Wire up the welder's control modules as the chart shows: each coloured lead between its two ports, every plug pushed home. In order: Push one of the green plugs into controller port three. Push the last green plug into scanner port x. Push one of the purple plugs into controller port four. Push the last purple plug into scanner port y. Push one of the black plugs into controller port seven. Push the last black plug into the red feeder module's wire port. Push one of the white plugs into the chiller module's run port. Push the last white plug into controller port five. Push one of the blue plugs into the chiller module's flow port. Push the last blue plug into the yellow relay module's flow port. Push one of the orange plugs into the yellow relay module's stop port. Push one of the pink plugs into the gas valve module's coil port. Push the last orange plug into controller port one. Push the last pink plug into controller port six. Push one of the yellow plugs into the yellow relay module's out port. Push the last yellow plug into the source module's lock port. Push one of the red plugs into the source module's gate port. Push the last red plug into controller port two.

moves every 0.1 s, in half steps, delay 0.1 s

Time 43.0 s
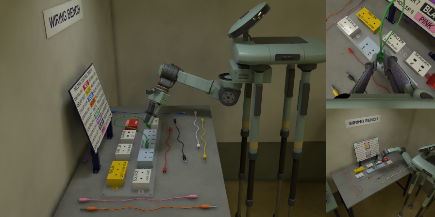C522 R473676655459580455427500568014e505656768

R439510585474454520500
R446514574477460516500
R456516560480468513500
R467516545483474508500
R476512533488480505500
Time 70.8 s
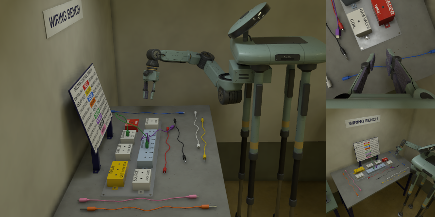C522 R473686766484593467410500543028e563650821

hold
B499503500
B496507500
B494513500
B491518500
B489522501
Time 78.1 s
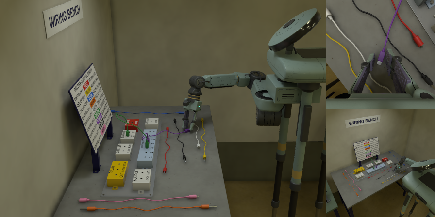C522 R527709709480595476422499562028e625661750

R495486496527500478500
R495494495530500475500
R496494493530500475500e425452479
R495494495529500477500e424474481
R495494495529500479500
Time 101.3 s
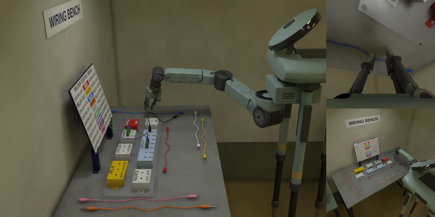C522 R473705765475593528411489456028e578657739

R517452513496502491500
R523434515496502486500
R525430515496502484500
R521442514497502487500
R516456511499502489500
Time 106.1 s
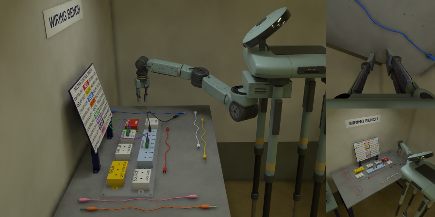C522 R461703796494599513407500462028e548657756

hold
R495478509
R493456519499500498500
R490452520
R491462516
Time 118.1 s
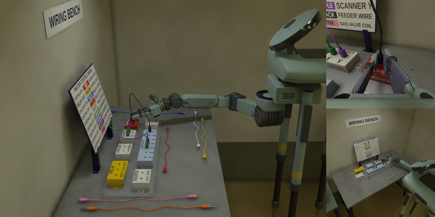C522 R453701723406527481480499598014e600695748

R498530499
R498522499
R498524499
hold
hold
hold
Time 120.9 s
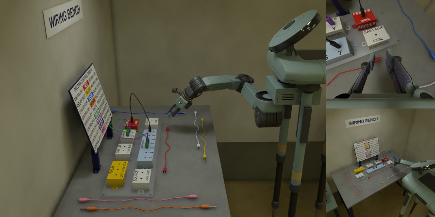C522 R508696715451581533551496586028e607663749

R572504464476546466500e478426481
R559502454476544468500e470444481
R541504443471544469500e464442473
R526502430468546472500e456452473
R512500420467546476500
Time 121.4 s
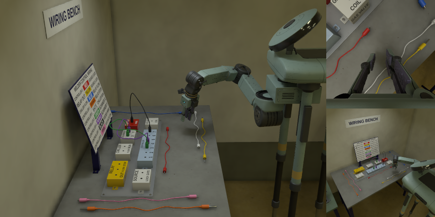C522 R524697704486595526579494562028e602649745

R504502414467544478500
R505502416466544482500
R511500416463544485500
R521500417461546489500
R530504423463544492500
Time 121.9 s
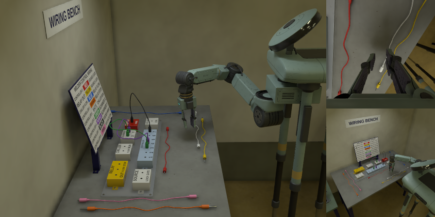C522 R527697680510599492597492522028e591649742

R537512429462542494500
R535524441468536497500
R520538464480522498500
R508542486
R501528498
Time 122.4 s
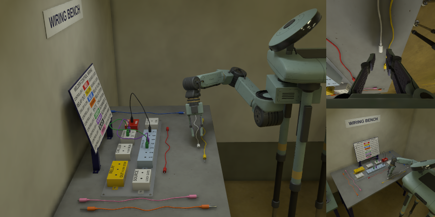C522 R535703665507593465599490494028e597658746

R500510500498500501500
hold
hold
hold
hold
hold
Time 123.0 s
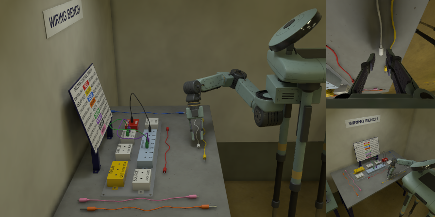C522 R535706665507593464599490494028e598659747

R502518501e501518504
R504536499
R504540499499500498500
R504532499501502498472
R502518499
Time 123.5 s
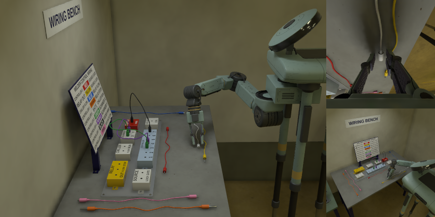C522 R536713665508593463599489494028e598663748

R500506500500500500500
hold
R498502501499500502500
hold
hold
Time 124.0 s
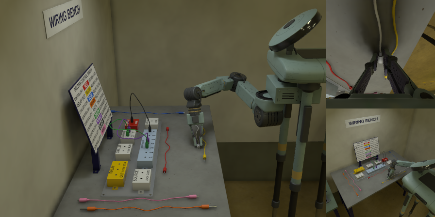C522 R536714665508593463599489494014e598664748

hold
R500474500508498502500
R496446499516498502500
R483430485526494503500
R468430466536488504500
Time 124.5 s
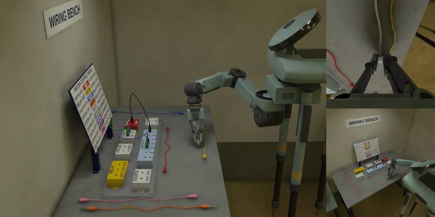C522 R535704664507596474600492495014e594653744

R450442449543484504500e384420417
R440458440543484502500e371446404
R433466435545482504500e374460388
R429466434548480507500e384468374
R424472439547480509500e405466365
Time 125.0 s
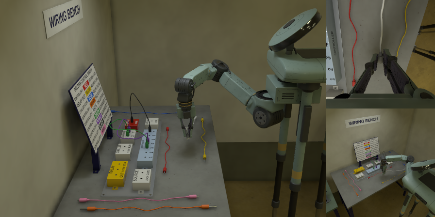C522 R518691648504598517599494509014e561637715

R414478445549480512500e424466358
R407486453550480514500
R401492462550478516500
R392498470551478518500
R388504479551478518500
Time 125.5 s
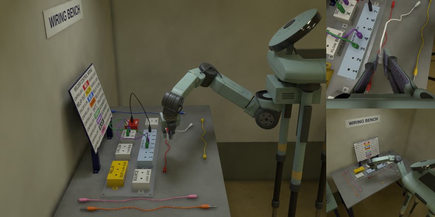C522 R492687635487580559597497525014e544633678

R382510485550478520500
R378514491550478522500
R379520495547478524500
R384526500543478525500
R409534522531484517500
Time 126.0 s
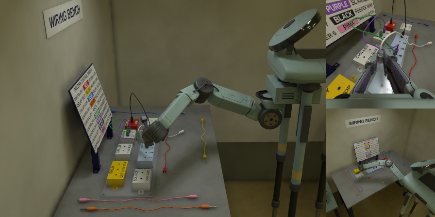C522 R463690632465546581592500540014e538642655

R439540545516490509500
R459532557
R471520552
R477512543
R483508539
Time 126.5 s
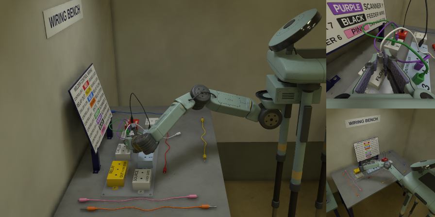C522 R449697643457535584589501545014e535650654

R492504523
hold
hold
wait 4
R499504502
R499508502
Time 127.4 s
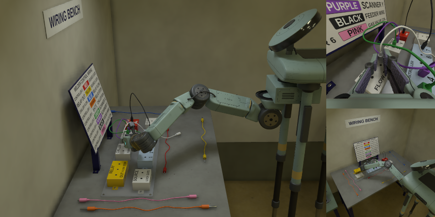C522 R447698647457535584589501545014e535650657

R499510502
R499510502
R500510500
R500510500
R500514500
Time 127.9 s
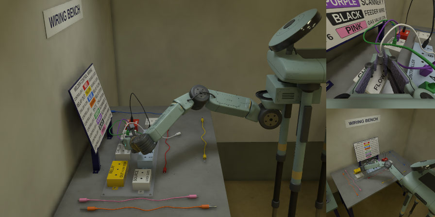C522 R447700647457535584589501545014e534651657

R500516500
R500518500
R500522500
R500526500499500498500
R498528499
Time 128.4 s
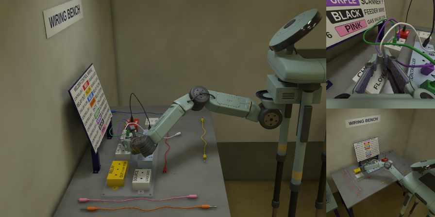C522 R447702647457533584589501545014e534653657

R499524502
R499524502
hold
hold
R499512502499500498500
R499504502500500500514
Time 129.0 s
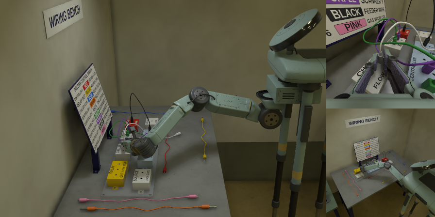C522 R447702647457532584589502545014e534653656

R499502502
hold
hold
R502500499500500500500
R512488479
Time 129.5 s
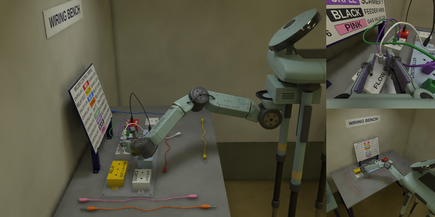C522 R447702647457531584589502545027e534653656

R521472456
R529452442
R534442439498500499500
R551440444491490495500
R569450455484478489500
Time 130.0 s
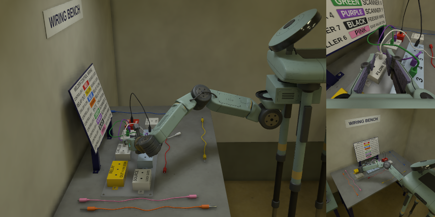C522 R455692634456533583589502547028e537644652

R579470485478468481500e532424592
R584496511474460474500e527456639
R585508524473458470500e521498660
R586508526474456468500e526522659
R586508526476456466500e529542647
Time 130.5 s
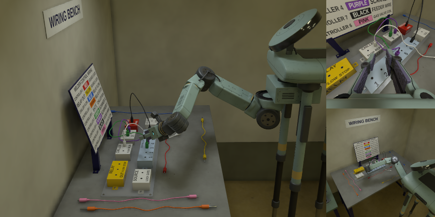C522 R477687633441559554567499574028e545636688

R586508526479456463500e536544629
R583508530484458462500e544536608
R578508532486458461500
R567510542489458457500
R553514554494456457500e555532578
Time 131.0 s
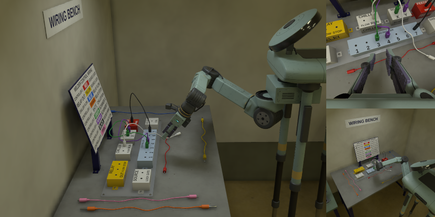C522 R498688640448583522533496594028e555644713

R537514567497456458500e550534566
R523514579499458458500
R512516589504458457500e537522539
R509516594508456457500e534498526
R509514594511456460500e528478512
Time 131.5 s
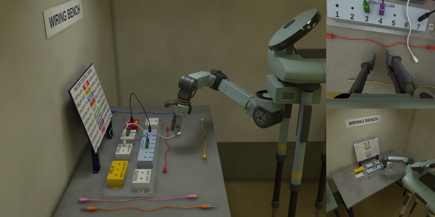C522 R508692659480598505490493599028e567653730

R508514596515456461500e520472503
R506512595519458464500e507478496
R507514593522458465500e505468489
R508524590526460468500e501472488
R506532576524466475500
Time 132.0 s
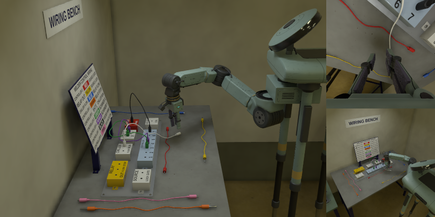C522 R511696687514597521445490583028e572646731

R502544546515480485500
R500546516
R499530502502498501500
hold
hold
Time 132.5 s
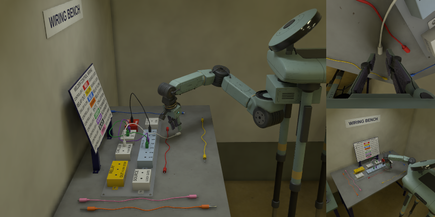C522 R511706696520593531434489574028e571649731

R500500500
hold
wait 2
R497518497502500499500
R495536496503502497500e488498490
R496540499e493488490
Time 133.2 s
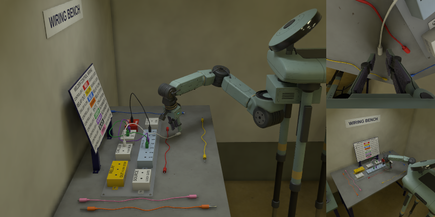C522 R511708695520593532434489574028e570649730

R497530503500500500472e497494495
R499518502
hold
hold
hold
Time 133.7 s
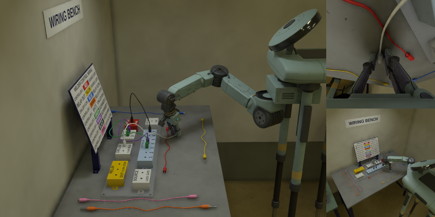C522 R510714696521592532434489574018e570648730

hold
hold
hold
hold
hold
R501472498493500502500
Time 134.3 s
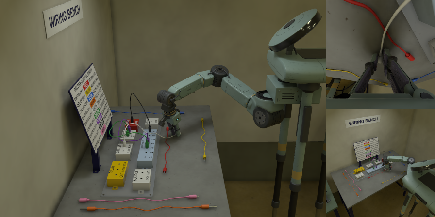C522 R510714696520592532434489574014e570648730

R499442498485500508500
R499416496479500517500
R498404491475500524500
R497404487470502531500
R499404483467504534500
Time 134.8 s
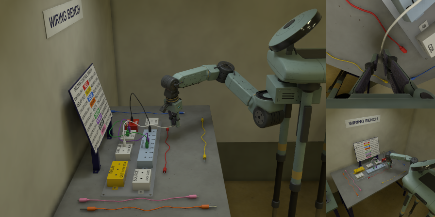C522 R510697694509598518435492576014e579643734

R499408481467506536500
R496406476466506540500
R495414465465506544500
R493434452464506546500
R476476443464506546500
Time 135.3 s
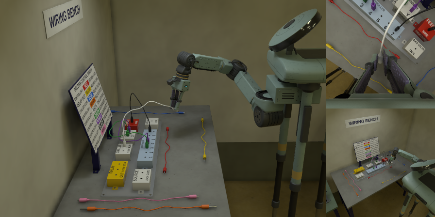C522 R509670686467593485443493582014e600647744

R458518442466506547500
R442548455466508547500
R430562470467508549500
R421572478467506551500e508644517
R422572480470506548500
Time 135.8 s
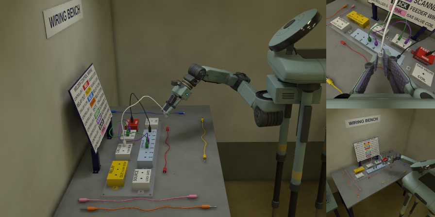C522 R496676675433566466450495587014e603668750

R425572477479506538500
R435570473486504527500
R457566477
R479554488
R493530494500500500500
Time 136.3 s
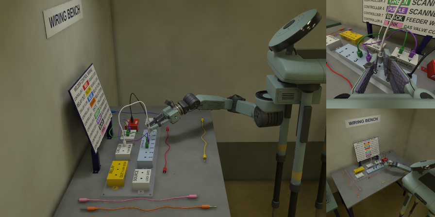C522 R478695670416536459455497589014e599701746

R499512496
R501504498500500500500
hold
hold
hold
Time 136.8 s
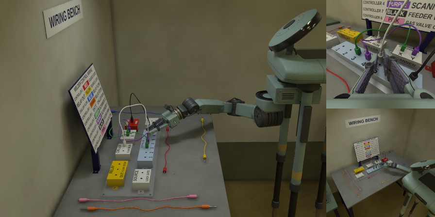C522 R478698669416536459455497589014e599702746

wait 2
R501504498
R501506498
R500508500
R500510500
R500512500
R500514500
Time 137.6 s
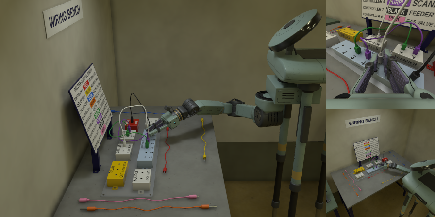C522 R478700669416535459455496589014e599704746

R498516499
R498518499
R498522499
R498524499
R498528499
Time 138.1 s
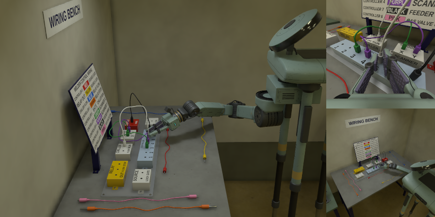C522 R478701669415534459455496589014e600706745

R498524499
hold
hold
R498512499501500496500
R500502500501500498514
